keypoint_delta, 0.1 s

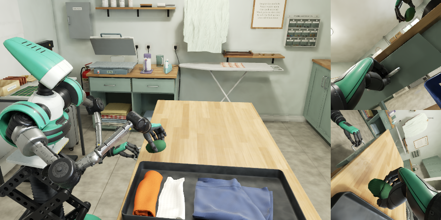R -39 615 1127, 42 91 3, 12 -9 99, 47, tips 15 9 125, 21 72 126, 4 70 126, -13 68 121, -28 90 109. L -169 836 1397, 87 49 -7, -48 87 6, 0, tips 15 -41 124, 21 -53 125, 4 -52 125, -13 -54 121, -28 -53 109. Base. Camera 879, 0 37 93, 100 0 0

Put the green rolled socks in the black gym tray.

R500500501503498514499501485t500510499i500494499m500497499r500500500l500500500 L494499509500499497500499498t502471486i500507498m500502499r501503498l502506498 B508496500
